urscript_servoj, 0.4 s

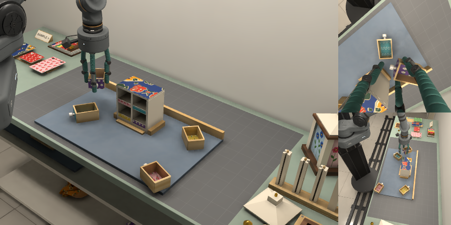R joints -61 17 46 116 1 18 -13, 378 389 130, 1 5 -100, -75 67 2, 65. Torso joints 905. Base. Camera 307 -931 864, 21 81 -54, 97 -22 5
servoj([-1.0731, 0.2931, 0.8085, 2.0166, 0.0104, 0.3208, -0.2290])
rq_move(125)
set_torso([0.905])
set_base([0.000, 0.000, 0.0000])

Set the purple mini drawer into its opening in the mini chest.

servoj([-1.0685, 0.4835, 0.4858, 2.3353, -0.0002, 0.3373, -0.2355])
rq_move(144)
set_base([0.000, 0.000, -0.0002])
